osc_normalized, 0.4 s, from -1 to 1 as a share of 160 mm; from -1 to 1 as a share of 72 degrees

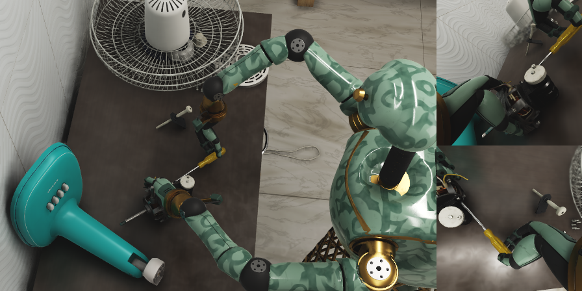R 418 -174 51, -43 54 -72, 57 -45 -68, 12, tips 13 25 104, 17 51 105, 3 49 105. L 531 -36 48, 15 -10 -98, -68 71 -18, 71, tips 3 1 103, 19 -84 106, 4 -81 105. Camera 373 714 1615, 2 -50 -86, -100 -9 3

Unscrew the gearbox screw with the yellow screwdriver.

[0.017, 0.003, 0.007, 0.000, 0.000, 0.000, 1.00, 0.000, 0.000, 0.000, 0.000, 0.000, 0.000, 0.000, 0.000, 0.000, 0.000, 0.000, 0.000, 0.000, 0.000, 0.000, -0.39, 0.000, 0.000, 0.000, 0.000, 0.000, 0.000, 0.000, 0.000, 0.000]
